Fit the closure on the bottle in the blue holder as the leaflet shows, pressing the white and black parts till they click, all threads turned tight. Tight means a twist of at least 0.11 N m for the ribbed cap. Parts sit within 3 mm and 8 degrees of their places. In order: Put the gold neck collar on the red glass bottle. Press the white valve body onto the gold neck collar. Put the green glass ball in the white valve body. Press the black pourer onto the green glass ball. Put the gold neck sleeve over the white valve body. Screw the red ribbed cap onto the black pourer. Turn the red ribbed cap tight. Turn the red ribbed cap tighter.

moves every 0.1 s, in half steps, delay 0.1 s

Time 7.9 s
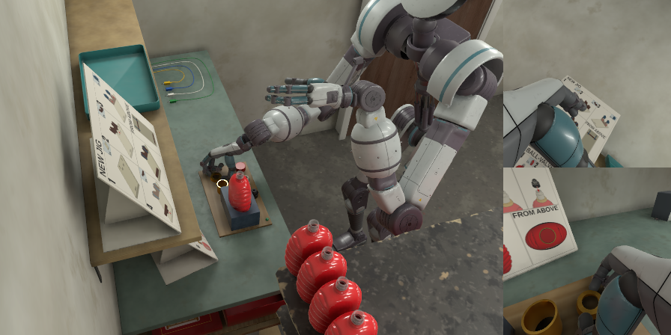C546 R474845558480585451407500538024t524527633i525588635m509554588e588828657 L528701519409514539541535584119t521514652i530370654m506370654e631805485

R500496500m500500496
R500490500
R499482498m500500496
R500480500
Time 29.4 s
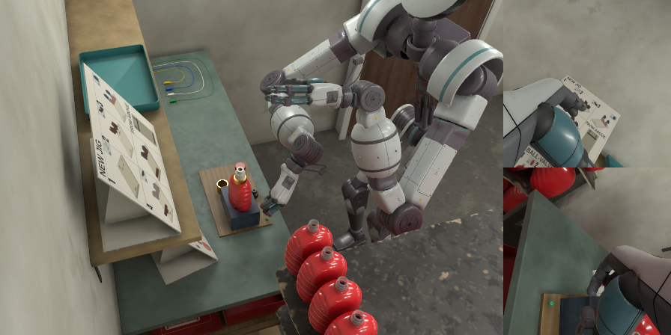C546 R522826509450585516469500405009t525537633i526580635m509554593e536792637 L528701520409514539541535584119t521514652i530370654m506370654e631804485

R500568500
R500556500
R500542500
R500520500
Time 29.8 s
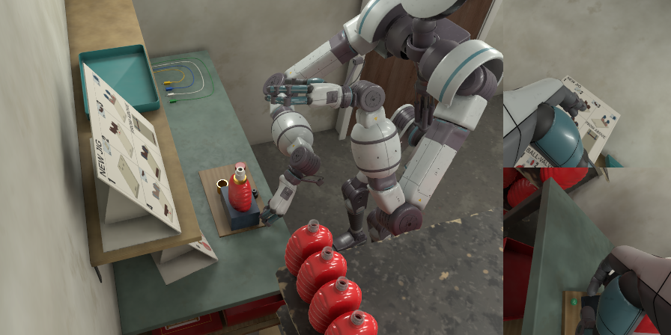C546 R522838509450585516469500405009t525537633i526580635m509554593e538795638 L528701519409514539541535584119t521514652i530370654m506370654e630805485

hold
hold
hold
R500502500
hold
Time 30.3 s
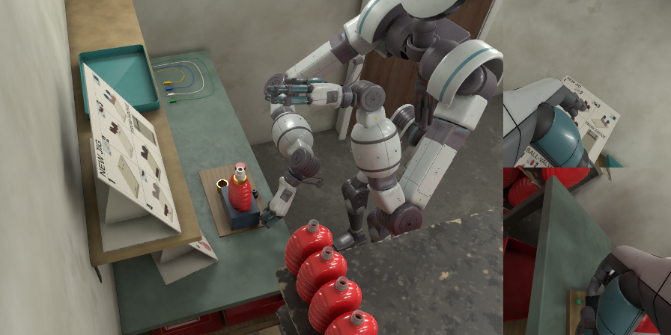C546 R522839509450585516469500405009t525537633i526580635m509554593e539796638 L528701519409514539541535584119t521514652i530370654m506370654e631805485

R500500500
hold
R499498498
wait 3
R501512502
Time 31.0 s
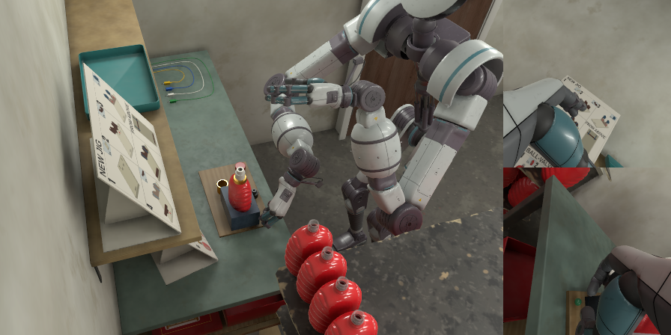C546 R522839509450585516469500405009t525537633i526580635m509554593e539796638 L528701519409514539541535584119t521514652i530370654m506370654e631805485

R501522502
R500526500
R499518498
R500510500
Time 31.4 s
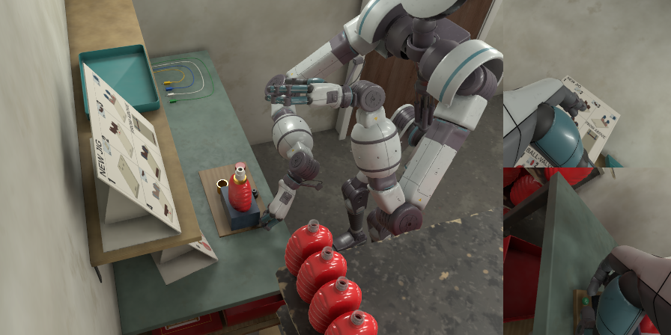C546 R522843509450585516469500405009t525537633i526580635m509554593e540798639 L528701520409514539541535584119t521514652i530370654m506370654e631805485

R500504500
hold
Ri499500500
Rt500502500i500499501
Rt499505500i500496501
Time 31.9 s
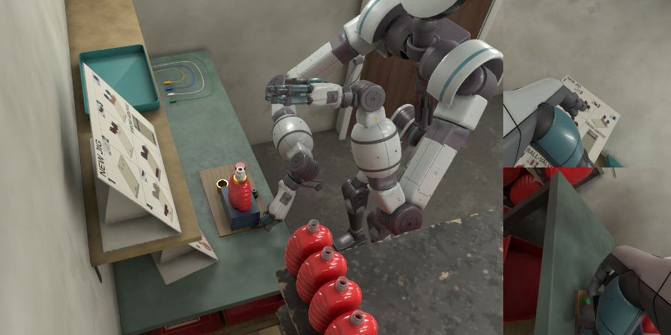C546 R522844509450585516469499405009t524537633i526579635m509554593e540798639 L528701520409514539541535584119t521514652i530370654m506370654e631805485

Rt500505500
Ri501495500
Rt500502500i501495500
Rt500502500i501495500
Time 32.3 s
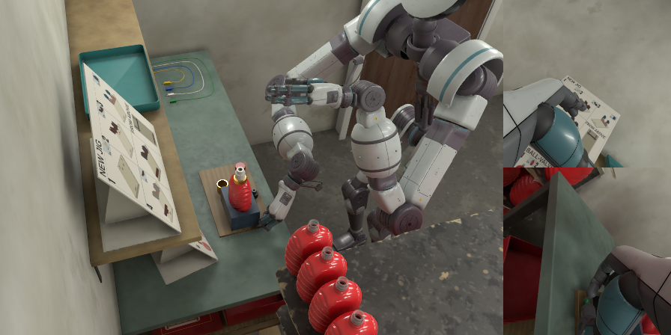C546 R522844508450585516469499405002t524542633i527575635m509554593e540798639 L528701519409514539541535584119t521514652i530370654m506370654e631805485

Rt500503500i501495500
Rt500503500i500495500
Rt500499500i499500500
Rt500501498i500499499m500500498
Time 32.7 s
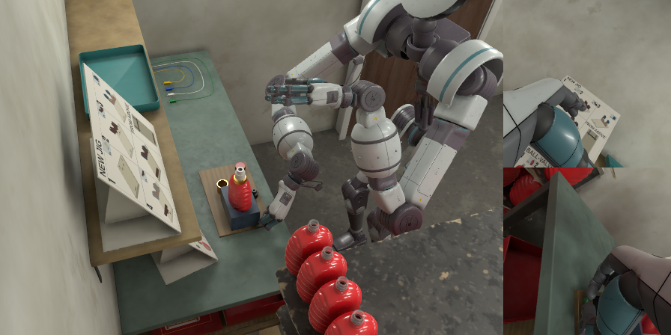C546 R522844508450585516469499405000t524544634i527571635m509554593e540798639 L528701519409514539541535584119t521514652i530370654m506370654e631805485

Ri500499499m500499496
Rt501503498i501497499
Rm500500496
Rt500502500m500500496
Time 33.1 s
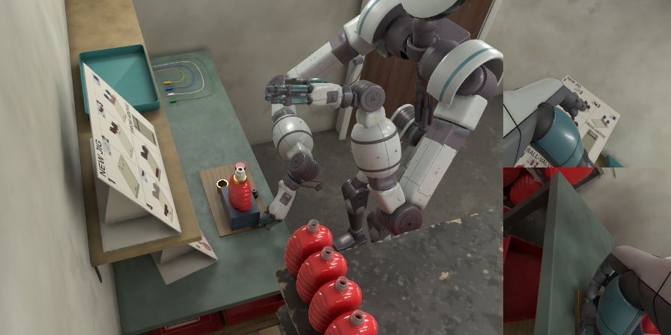C546 R522844509450585516469499405000t524544632i527571635m509553589e540798639 L528701520409514539541535584119t521514652i530370654m506370654e631805485

R501502502i500498500m500500496
R501496502m500500497
R501488502m500501497
R498482501e489488499
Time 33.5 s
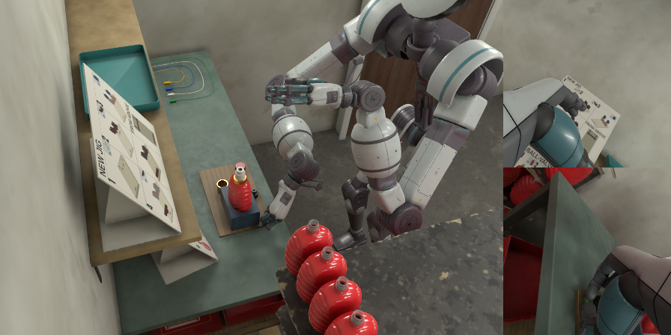C546 R522843509450585516469500405000t524544633i527571635m509554585e540798639 L528701519409514539541535584119t521514652i530370654m506370654e631805485

R500478500m500501500
R500466500m500500501
R500452500
R494430502500498500500m500500501
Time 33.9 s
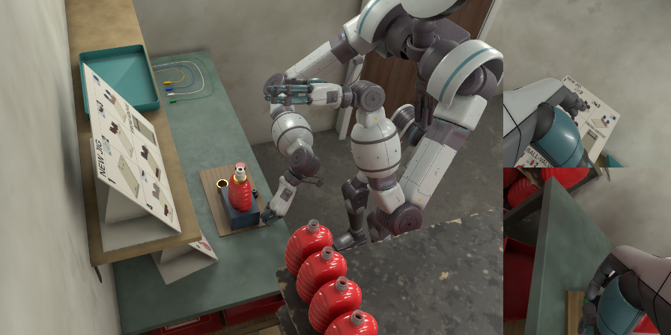C546 R522837509450585516469500405000t524544633i527571635m509555584e538796638 L528701519409514539541535584119t521514652i530370654m506370654e630805485

R485414504500496500500e469462500
R475404508502494499500
R468402511502492499500
R466400512500490500500
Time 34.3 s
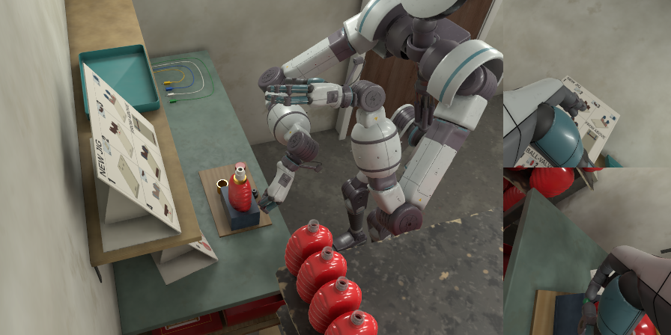C546 R518819510449585514473500404000t524544633i527571635m509555585e533789639 L528701519409514539541535584119t521514652i530370654m506370654e630804485

R465400514500490500500e462444513
R463400512502490499500
R463400512502490499500
R459404513500490500500
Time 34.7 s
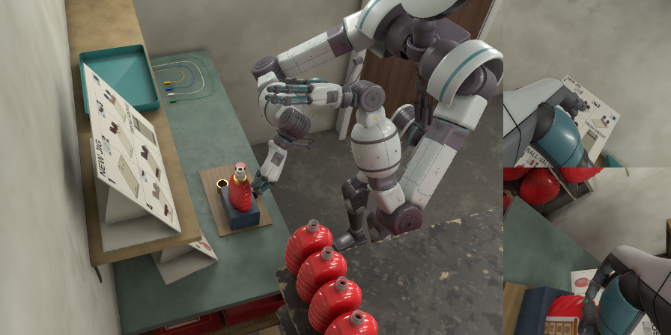C546 R511797512448585510480500402000t524544633i527571635m509555585e525778641 L528701520409514539541535584119t521514652i530370654m506370654e630805485

R455410514500490500500
R446432519500492500500
R441458520500492500500e484462531
R457496514
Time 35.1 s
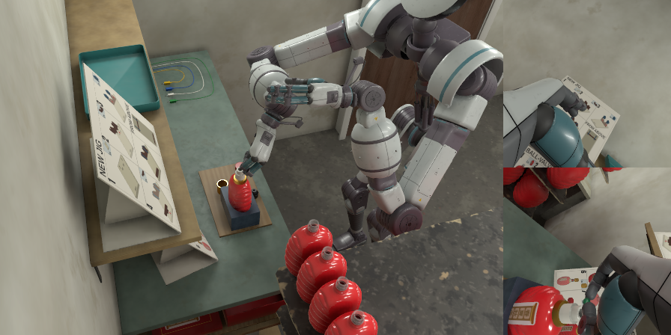C546 R501781516448585507487500401000t524544633i527571635m509555585e519767645 L528701519409514539541535584119t521514652i530370654m506370654e630805485

R479520507
R497532500
R499522498t501502500
R500512500
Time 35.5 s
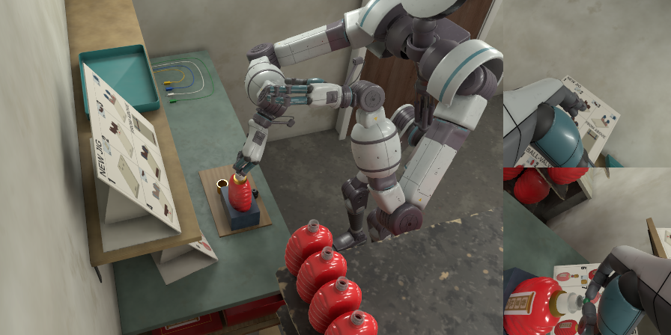C546 R496784517448585506489500401000t524544633i527571635m509555585e519766649 L528701519409514539541535584119t521514652i530370654m506370654e631805485

hold
R500500500
hold
hold
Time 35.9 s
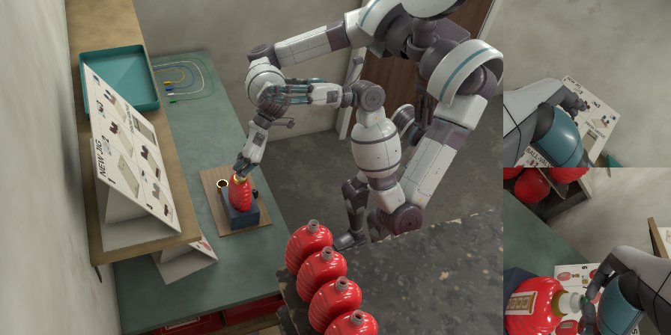C546 R496785517448585506489500401000t524544634i527571635m509555585e520767649 L528701520409514539541535584119t521514652i530370654m506370654e631804485

Rt500501500i500499500
R500498500t500499500i500501500
R500496500
R500494500t500497500i500503500m500500502
R500488500t500495500i499506500m500500505
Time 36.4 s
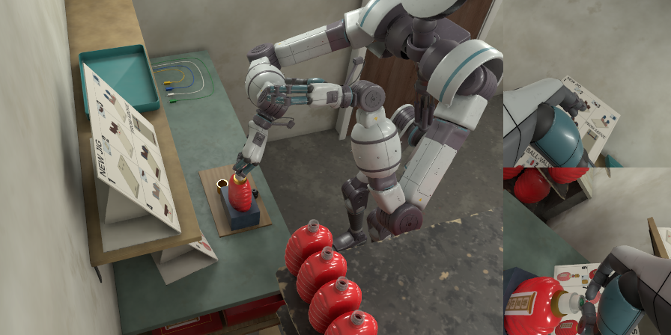C546 R496785517448585506489500401000t524544634i527571635m509555585e520767649 L528701519409514539541535584119t521514652i530370654m506370654e631804485

R500480500t500495500i499506500m500500506
R500476500m500500505
R502480499m500500503
R500488500m500500502
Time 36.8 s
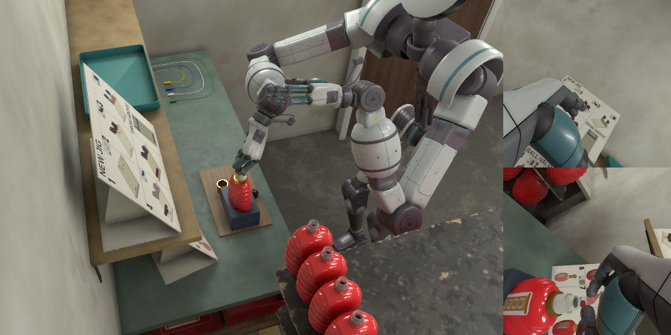C546 R496780517448585506489500401007t524539634i526578635m509555591e519765648 L528701519409514539541535584119t521514652i530370654m506370654e631804485

R500496500
hold
hold
Rt500499501i499502502
Rt500491510i497512512
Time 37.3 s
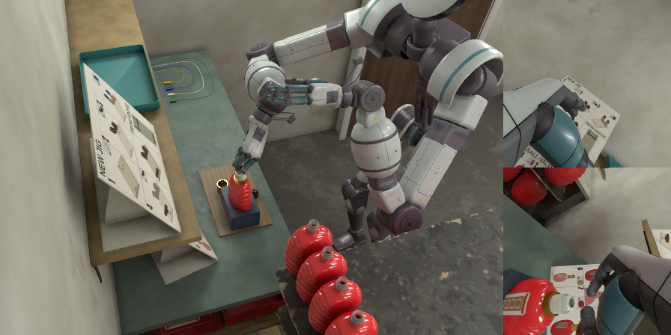C546 R496779517448585506489500401008t524538634i526578635m509555592e519765648 L528701519409514539541535584119t521514652i530370654m506370654e631804485

Rt501476519i496531519
Rt499459518i496543515
Rt500458509i498537505
Rt497471500
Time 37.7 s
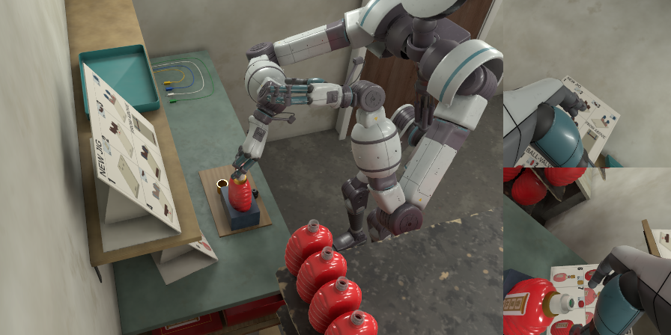C546 R496779517448585506489500401058t524507654i521617655m509555592e519765648 L528701519409514539541535584119t521514652i530370654m506370654e631804485

Ri501507498
hold
hold
hold
R514500517500494500500t499503501i499497501
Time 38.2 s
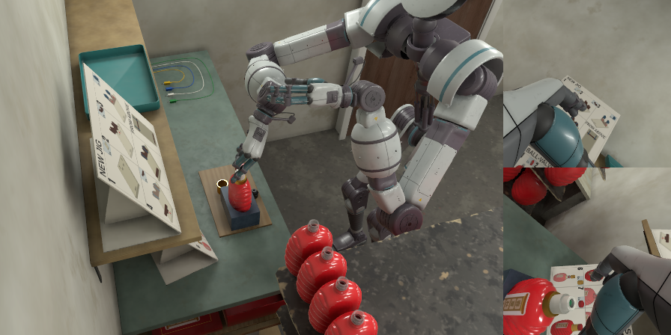C546 R496779517448585506489500401084t522487652i522627654m509555592e519765648 L528701519409514539541535584119t521514652i530370654m506370654e631804485

R528500537500490500500t499506501i499493501
R539500553500488497500t500509501i500490501
R545502561500486497500t500511501i500490500
R548510561500482497500t500511501i500493499e510494578
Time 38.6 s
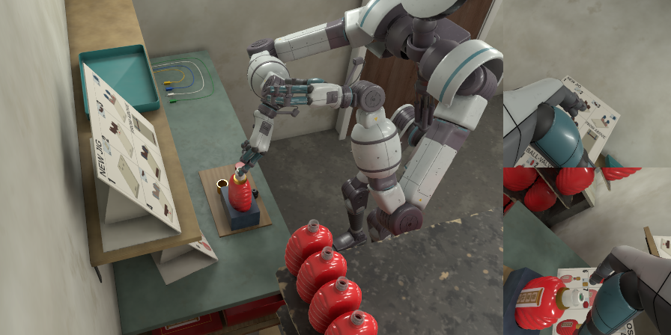C546 R503779525448585502496500400073t521493653i521617656m509555592e519765655 L528701519409514539541535584119t521514652i530370654m506370654e631804485

R544522557502480499500t500507500i500494499
R535540546502480499500i500493500
R527558535500480497500t500501498i500491500
R514570523500480497500t500504500i500489500
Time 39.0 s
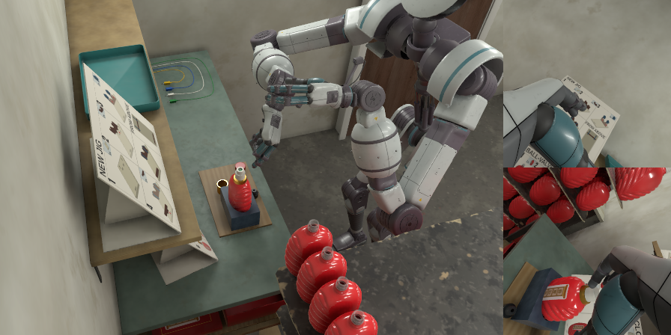C546 R512787536449586494512500401058t521502653i521606655m509555592e524766674 L528701519409514539541535584119t521514652i530370654m506370654e631805485

R505574512500482497500t500508500i500490500
R501576504500486497500t500511500i500490500
R501574502500488497500t500510500i500495500
R500570500500488500500t500510500i500494500
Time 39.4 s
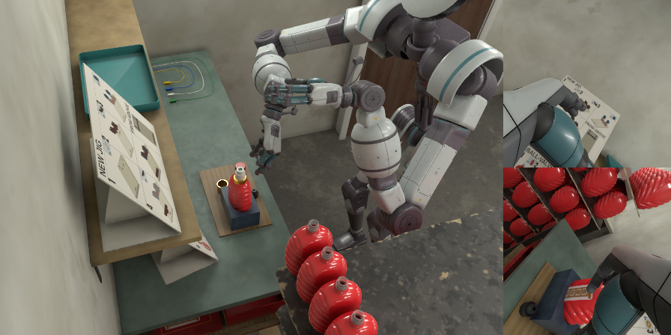C546 R513803538451586488523500403042t521513654i522595655m509555592e528770681 L528701519409514539541535584119t521514652i530370654m506370654e631804485

R500564500500490500500t500510500i500496500
R498560501500494500500t500510500
R498556501500496500500t500500499i501496499
R500554500t500502499i501494499m500500497
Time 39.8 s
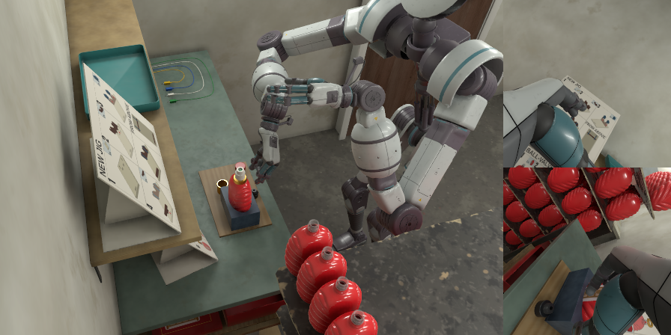C546 R513815538451586486528500404030t521522654i522591655m509555592e530773682 L528701520409514539541535584119t521514652i530370654m506370654e631804485

R500550500t500501500i500499500m500500501e508512504
R502548499t500501500m500500501
R500544500t500504500i500498500m499500500
R502538499t500503500i500502500m500500501
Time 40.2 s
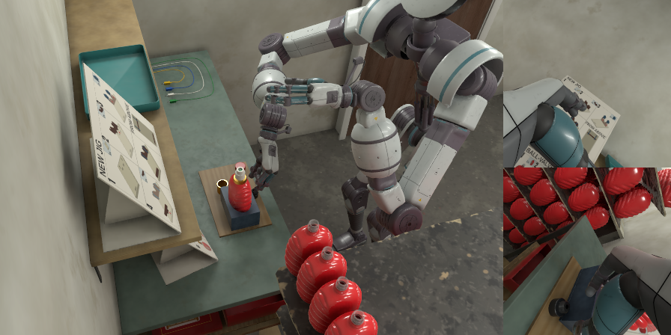C546 R513825538451586486529500404029t521523653i522589655m509554593e532776682 L528701519409514539541535584119t521514652i530370654m506370654e630804485

R500530500
R500516500m500500501
hold
hold
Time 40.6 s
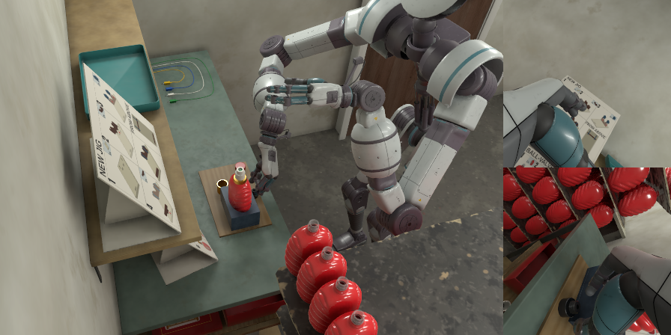C546 R513831537451586486529500404026t522526653i522590655m509554593e534779682 L528701519409514539541535584119t521514652i530370654m506370654e630805485

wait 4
R500498500
hold
hold
hold
R498516501t500503500i500497500
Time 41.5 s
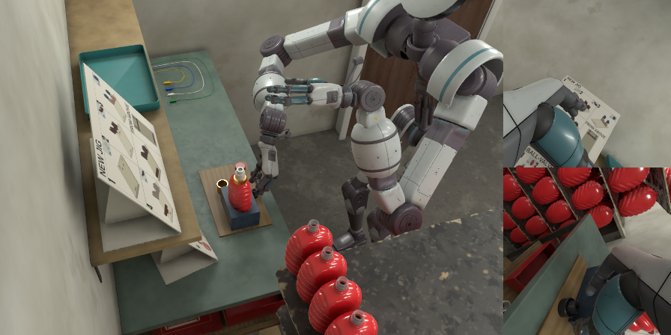C546 R513830538451586486529500404027t522526653i522590655m508554593e534779682 L528701519409514539541535584119t521514652i530370654m506370654e631805485

R498530501t500505500i500495500
R501532502
R500522500t500504500i501495500
R500512500t500504500i501495500
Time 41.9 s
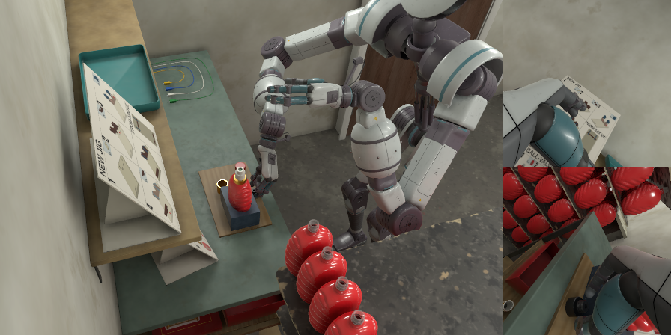C546 R513835538452586486529500404020t522530653i522586655m508554593e535780682 L528701519409514539541535584119t521514652i530370654m506370654e631805485

Ri501495500
Rt500504500i500495500
Rt500504500i500495500
Ri500495500
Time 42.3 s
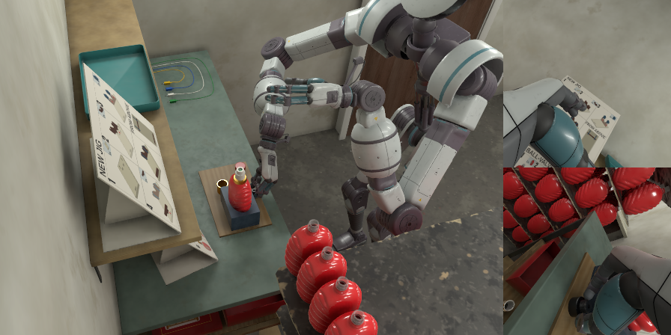C546 R513836538451586486529500404012t522535653i523580655m508554593e536781682 L528701519409514539541535584119t521514652i530370654m506370654e631805485

Rt499504500i500495500
Rt500504500i501495500
R500496500t500501500i500499500
R500476500t501505498i501494498m500500499
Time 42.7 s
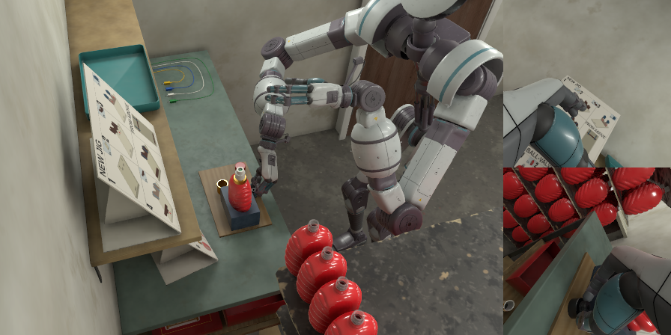C546 R513836538451586486529500404008t521537654i524576655m508554593e536781682 L528701519409514539541535584119t521514652i530370654m506370654e631805485

R500454500t501506498i501494498m500500496
R499428498500502500500t500509498i501491498
R499414498500504497500t500509498m500500496
R496398493499510498500i501491498m500500496
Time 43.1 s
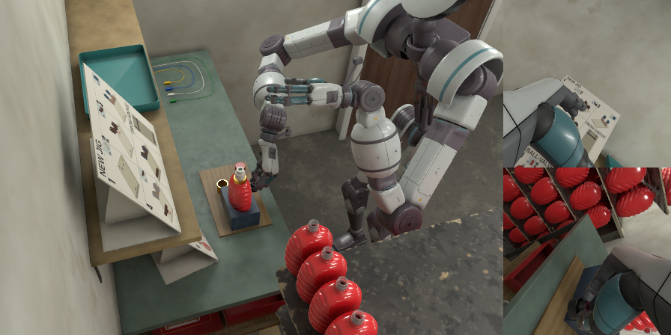C546 R513822538452586486528500404006t521538653i524575655m509555589e532776682 L528701520409514539541535584119t521514652i530370654m506370654e631805485

R497394490500514500500t501509498m500500496
R497394490500516500500m500500496e473470470
R494392489500518500500t501508498i501493497m500500496
R494390489500518500500m500500496
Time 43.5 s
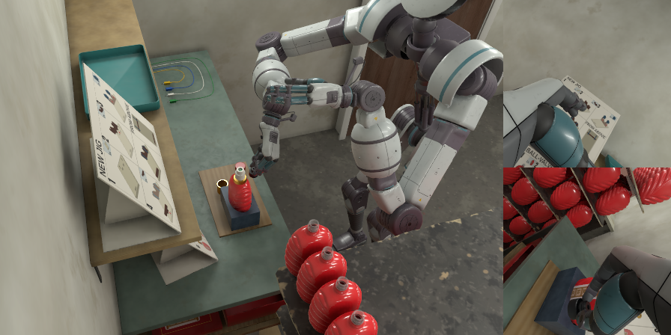C546 R512802536451586490518499402006t521538653i524574655m509555585e529772679 L528701519409514539541535584119t521514652i530370654m506370654e631805485

R493394485502518499500t501509498i501492497m500500496
R488394476500520500500t501508498i501493498m500500496
R479402465501522502500t501510498i501491498m500501497
R467426444501522502500t501509498i501492498
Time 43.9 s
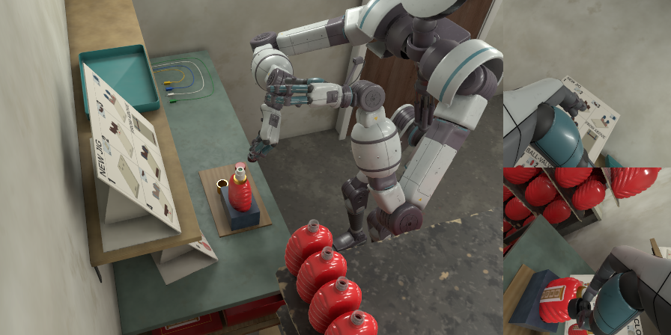C546 R510780533450587497504499400006t521538653i524575654m509555580e522766669 L528701520409514539541535584119t521514652i530370654m506370654e631804485

R456454428500520500500t502510497i502490497e475478404
R458486431500516500500t502512497i502488496
R467504447501510502500t502514496i502486495
R480520473500506503500t502515496i502485495
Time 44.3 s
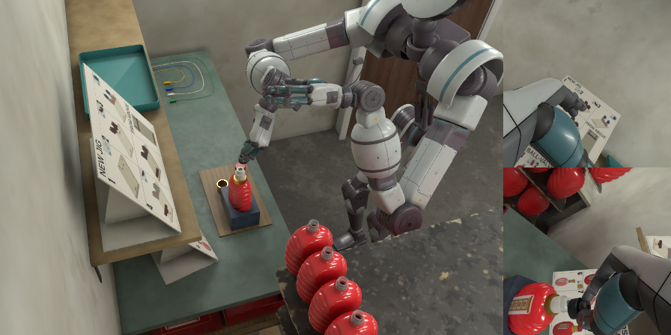C546 R501772518450587505490500400006t521539653i524574655m509556579e517761647 L527701519409514539541535584119t521514652i530370654m506370654e630805485

R494526492498502501500t502517495i503483494
R501520502
Rt502512497i502489497
Rt501507498i500493498
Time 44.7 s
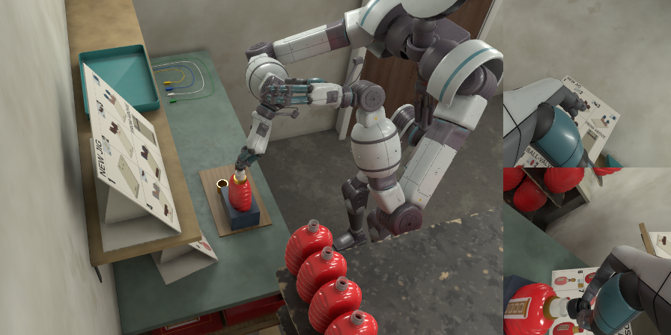C546 R500775517450587505489500401006t521539653i524574655m509556579e518763647 L528701520409514539541535584119t521514652i530370654m506370654e630805485

hold
hold
hold
R500506500494500499500
R499510498492500499500
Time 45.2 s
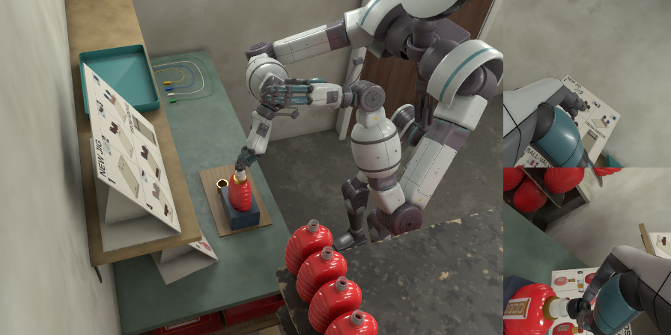C546 R500775517450586505489499401007t521538653i524574655m509556579e518764648 L528701519409514539541535584119t521514652i530370654m506370654e631804485

R500510500493500498500t501509498i501492498
Rt502508498
R500500500498500501500
hold
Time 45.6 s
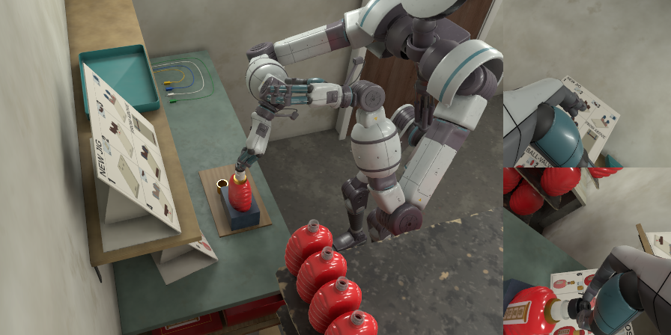C546 R500777517451587501489495401006t521538653i524575655m509556579e519766649 L528701520409514539541535584119t521514652i530370654m506370654e631804485

hold
hold
R500502500
R500508500
R500516500
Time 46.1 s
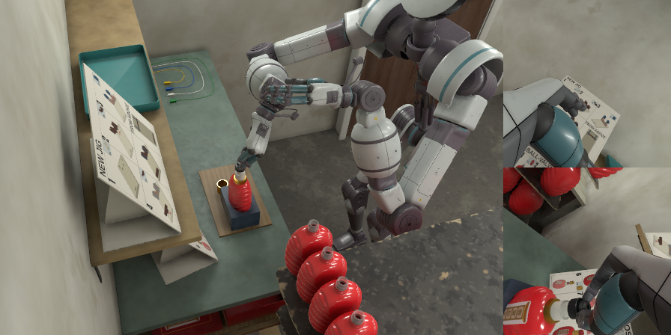C546 R500777517450587501489495401006t522538653i524574655m509556579e519766649 L528701519409514539541535584119t521514652i530370654m506370654e631805485

R500518500
R500518500
R500520500
R500520500
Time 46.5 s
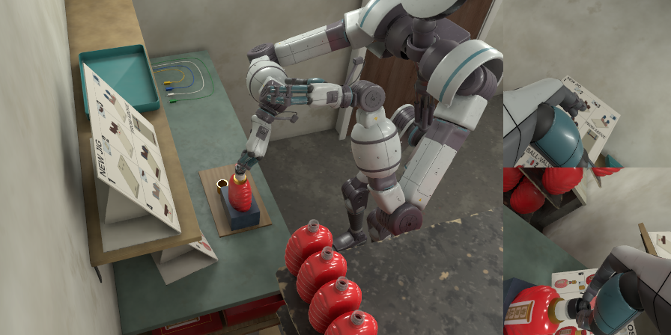C546 R500780517450587501489495401006t522538653i524574655m509556579e520767650 L528701519409514539541535584119t521514652i530370654m506370654e631805485

Rt501508498
Rt502510498i502489497
Rt503511497i502487496
Rt503513497i502486495
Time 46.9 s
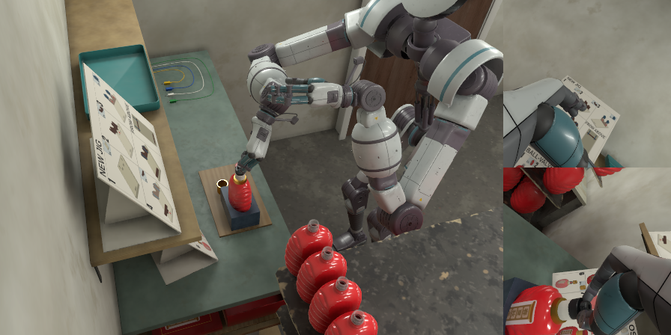C546 R500781517450587500489494401006t520539653i524575655m509556579e520768650 L528701520409514539541535584119t521514652i530370654m506370654e631805485

R498514501t504519495i503480493m500500501
R498518501t506534487i507466485m500500502
R497524500t508544480i509457477
R497530500t508544479i509456476m500500501
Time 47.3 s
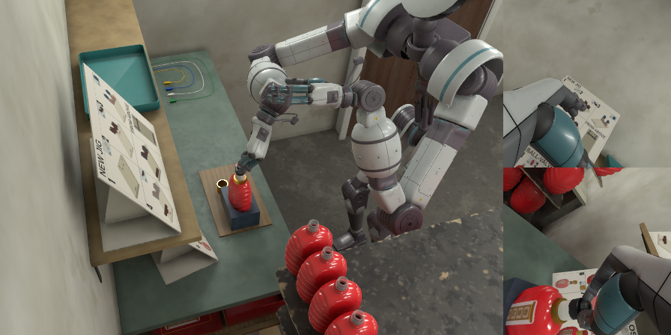C546 R500782517450586500489494401004t520540652i524574655m509556580e521769651 L528701520409514539541535584119t521514652i530370654m506370654e631805485

R497536500t508545478i510456475m500500499
R497542500t508546478i509455475
R496548498t509546477i510454473
R494556499
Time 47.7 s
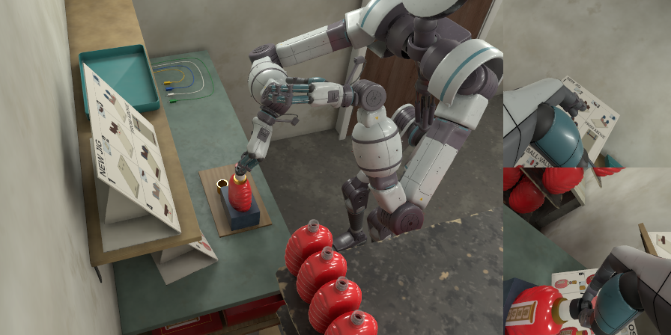C546 R500782517449586499489493401003t518541652i524574655m509556580e521769651 L528701520409514539541535584119t521514652i530370654m506370654e631805485

R494560499
R494562499
R493558498
R491506495502500499500 L489506493
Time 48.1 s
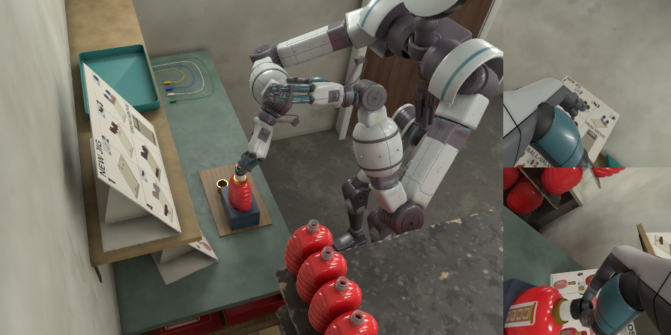C546 R501782517448586498489491401003t517542652i524574654m509556579e522770652 L529701520409514539541535584119t521514652i530370654m506370654e631805485

hold
hold
hold
hold
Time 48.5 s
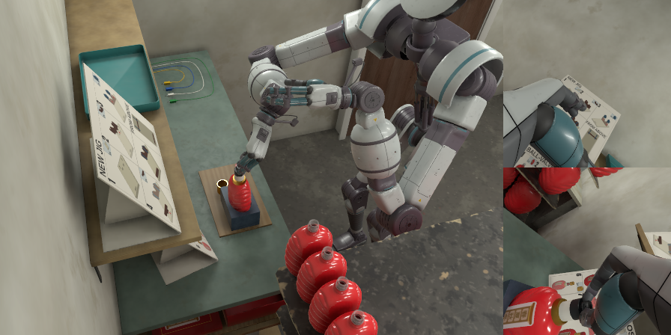C546 R499782516448586498489490401003t517541652i524574654m509556579e521771651 L527702519409514539541535584119t521514652i530370654m506370654e631805485

hold
hold
hold
hold
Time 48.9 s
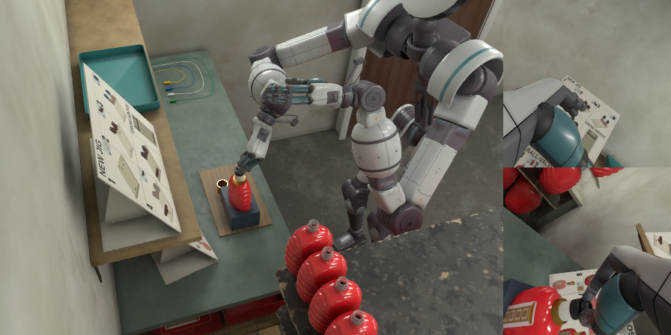C546 R500782516448586498489491401003t518541652i524574654m509556579e521770651 L528701520409514539541535584119t521514652i530370654m506370654e631805485

L499502498
R500508500
R501504502506500498500
R501502504507500496500
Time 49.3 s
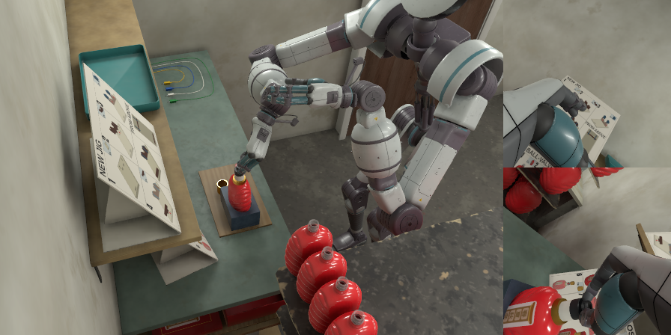C546 R500782516448586498489491401003t518541652i524574654m509556579e521770651 L528701520409514539541535584119t521514652i530370654m506370654e631805485

R500502503
hold
hold
hold
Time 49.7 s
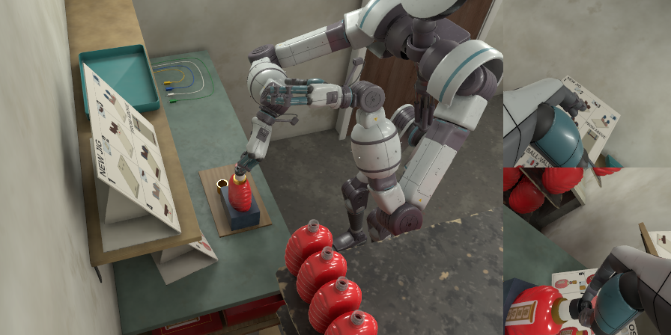C546 R500782517450586500489493401003t518541652i524574654m509556579e521769651 L528701519409514539541535584119t521514652i530370654m506370654e631805485

hold
R498504501
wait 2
R498502501
R498498501
hold
